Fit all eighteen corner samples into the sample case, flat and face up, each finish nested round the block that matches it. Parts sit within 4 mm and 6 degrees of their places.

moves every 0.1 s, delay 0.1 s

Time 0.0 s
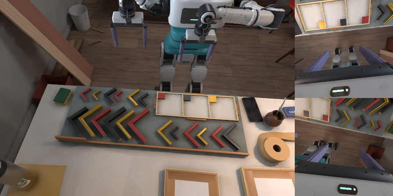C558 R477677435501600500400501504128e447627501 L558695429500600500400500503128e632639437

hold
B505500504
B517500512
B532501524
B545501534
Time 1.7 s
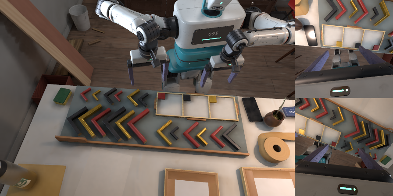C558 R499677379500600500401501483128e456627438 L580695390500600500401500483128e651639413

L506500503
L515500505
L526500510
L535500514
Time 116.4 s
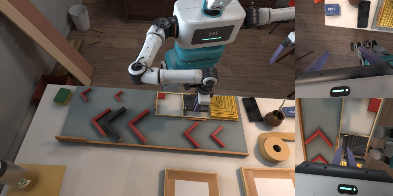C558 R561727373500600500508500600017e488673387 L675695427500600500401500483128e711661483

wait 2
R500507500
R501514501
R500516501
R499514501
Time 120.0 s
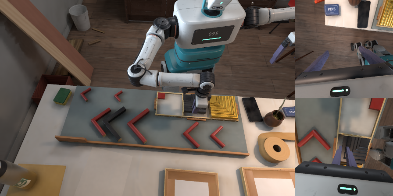C558 R560733374500600502508498600017e487676388 L675695427500600500401500483128e711661483

R504482495496499493500
R503488495497500494500
hold
hold
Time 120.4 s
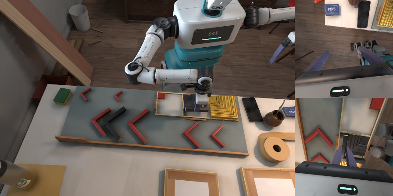C558 R561727372508600498507501600017e484675389 L675695427500600500401500483128e711661483

hold
hold
R502500499503500504500
R503500498505500508500
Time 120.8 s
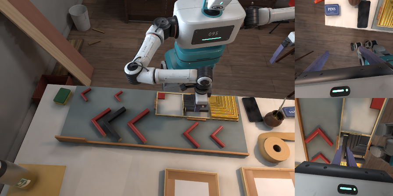C558 R562727372506600500507499600017e486674388 L675695427500600500401500483128e711661483

R503506498503500506500
R501513499
R499516500
R498515501
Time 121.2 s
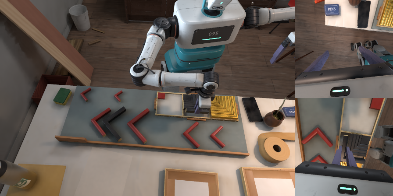C558 R562732372500600503507497600017e490676387 L675695427500600500401500483128e711661483

R496509505
R494502508
R495500506
hold
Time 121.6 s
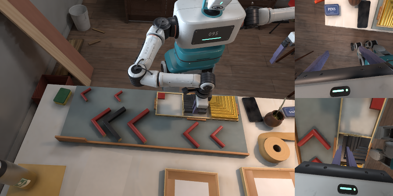C558 R560734374501600502508498600017e487677388 L675695427500600500401500483128e711661483

hold
R500495501
R500489500
R502484498498500496500
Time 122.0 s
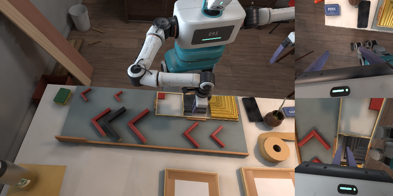C558 R560732374500600503507497600017e487676388 L675695427500600500401500483128e711661483

R504482495497500493500
R503488496498500495500
R501496498499500498500
hold
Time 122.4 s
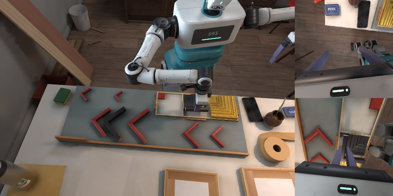C558 R561727372507600499507500600017e484675389 L675695427500600500401500483128e711661483

R500500500
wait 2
R500500500503500504500
R500501501505500507500
R501507501503500505500
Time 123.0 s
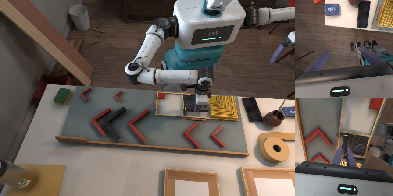C558 R561727372504600502508497600017e488674388 L675695427500600500401500483128e711661483

R500513500
R499516500
R498515501
R498509503
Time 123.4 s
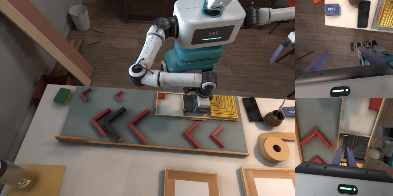C558 R561733373501600504508496600017e488677388 L675695427500600500401500483128e711661483

R497502504
R497500503
hold
R500500501
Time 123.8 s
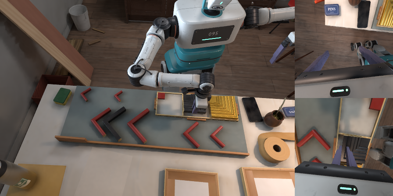C558 R560734374501600503508497600017e487677388 L675695427500600500401500483128e711661483

hold
R500500501500500501513
hold
hold
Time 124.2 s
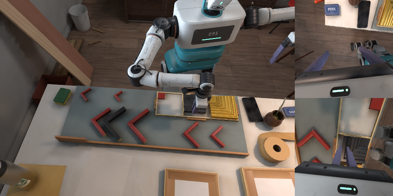C558 R560734374500600503508497600017e487677388 L675695427500600500401500483128e711661483

hold
hold
hold
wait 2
R500493500500500500504
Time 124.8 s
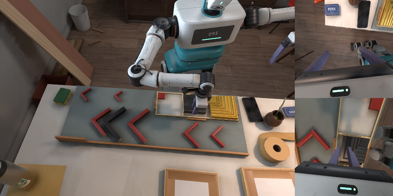C558 R560734374500600503508497600030e487677388 L675695427500600500401500483128e711661483

R499486500
R492482499500505500500
R482483498500511500500
R468488497500520500500e471490513
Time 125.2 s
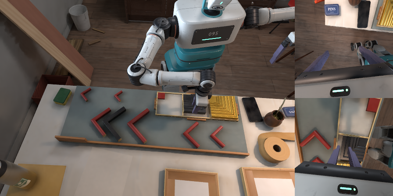C558 R558728374500600503513497599034e484674389 L675695427500600500401500483128e711661483

R455493496500528500500e461494521
R446497496500533500500e455500528
R442500496500536500500e455500533
R441500496500537501500
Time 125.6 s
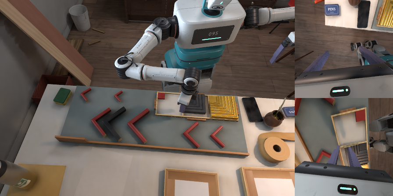C558 R537726372502600502554497584034e465673401 L675696427500600500401500483128e711662483

R441499496500537501500
R441500496500537501500
R440500495500537501500
R440500495500537501500
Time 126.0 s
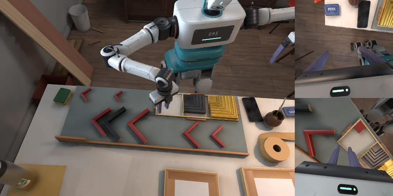C558 R511726370503600501591497541034e450672418 L675695427500600500401500483128e711662483

R441500495500537502500
R441500495500537502500
R440500496500537501500
R440501496500537501500
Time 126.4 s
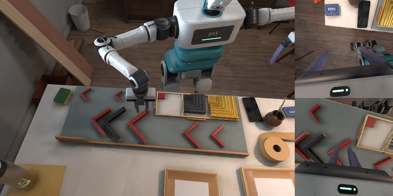C558 R485726368502600500599498485034e443672432 L675695427500600500401500483128e711662483

R441503496500537501500
R446506496500534501500
R454508496500529501500
R467509497500520502500
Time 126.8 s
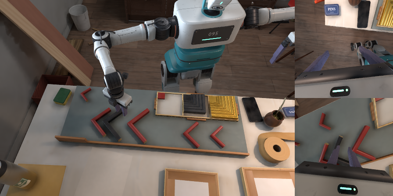C558 R460727366501600500577499436034e441672439 L675695427500600500401500483128e711662483

R479509499500512502500
R491505499500506501500
R497502500
hold
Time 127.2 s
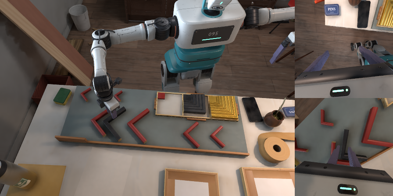C558 R452730365500600500565500424034e441672439 L675695427500600500401500483128e711662483

hold
hold
R500509500
R500517500
R500515499
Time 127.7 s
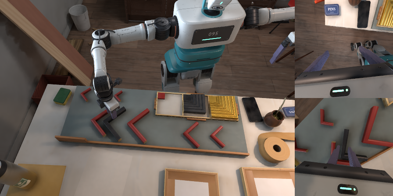C558 R452733366500600500565500424034e441672440 L675695427500600500401500483128e711662483

R500508499
R501504500
hold
R500500500
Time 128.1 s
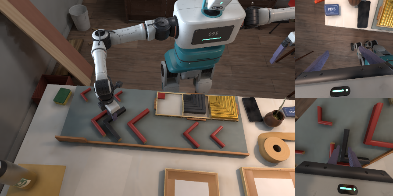C558 R452737365500600500565500424034e441672440 L675695427500600500401500483128e711661483

hold
hold
hold
R500500500500500500480
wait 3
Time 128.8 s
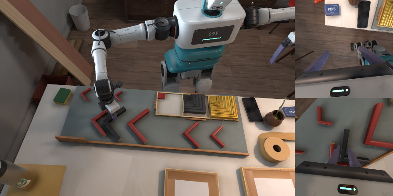C558 R452737365500600500565500424020e441672440 L675695427500600500401500483128e711661483

hold
hold
R500500500500500500492
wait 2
R500488500
R501476500500499500500
R509470500500495500500
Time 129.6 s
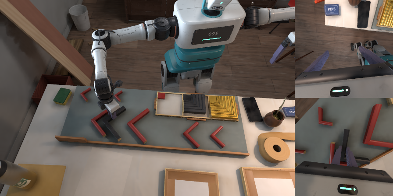C558 R452731365500600500566500425019e441672439 L675695427500600500401500483128e711661483

R519472500500489500500
R534479500500480500500
R547488501501472500500
R557495501501467500500e507498481 Le500501500
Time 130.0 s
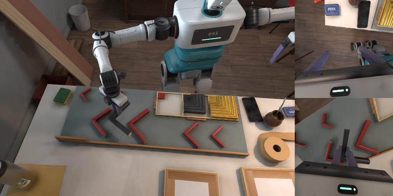C558 R466722366499600500584501446019e442672435 L675695427500600500401500483128e711661483

R561499501500464499500
R563500501500463499500
R564501501501463499500
R563500500500463499500
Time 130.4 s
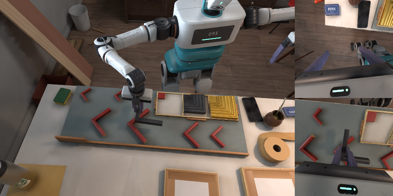C558 R494722366499600500600501500019e448672422 L675695427500600500401500483128e711662483

R563500501500463499500
R563500501500463499500e527498462
R563500501500463500500e532498461
R563500501500463500500e537499462
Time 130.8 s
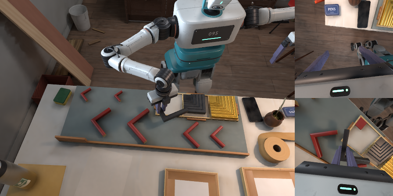C558 R522722367499600500584501554019e460671406 L675695427500600500401500483128e711661483

R563500501500463499500e541500464
R563500501500463499500e544497469
R562502501500464499500e548499471
R557505501500467499500e544503477
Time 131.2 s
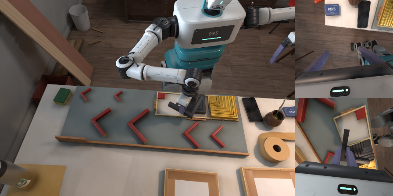C558 R549722367499600500541500591019e480671391 L675696427500600500401500483128e711662483

R549508501500471499500e540503483
R535510500500479499500
R522509500500487499500
R510505500500494499500
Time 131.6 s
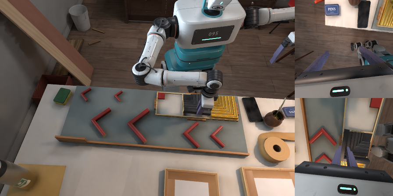C558 R566726368499600501509500600019e494672385 L675695427500600500401500483128e711662483

R502502500
hold
R500500500
hold
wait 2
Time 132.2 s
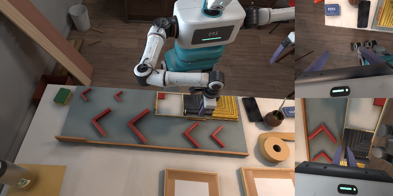C558 R567727368500600500507500600019e495673385 L675695427500600500401500483128e711662483

R500506500503500503500
R499511500506500505500
R498511501
R497507503501500501500
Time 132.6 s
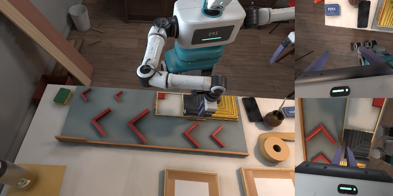C558 R566731368495600506508494600019e498674385 L675696426500600500401500483128e711662483

R497506503
R500507500
R501506499
R502503498500500500500
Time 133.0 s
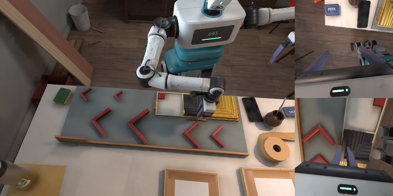C558 R566733368495600506508494600019e497675385 L675695427500600500401500483128e711662483

R501501499498500498500
R500501500495500496500
R500501501495500496500
R499501501497500497500
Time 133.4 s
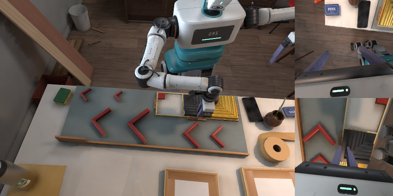C558 R566734368499600500508500600019e494676386 L675695427500600500401500483128e711662483

hold
hold
hold
hold
hold
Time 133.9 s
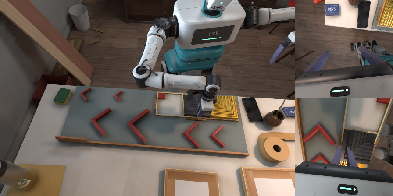C558 R566734368500600500508500600019e493676386 L675695427500600500401500483128e711662483

hold
hold
R499501500500500500513
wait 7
R500494500500500500494
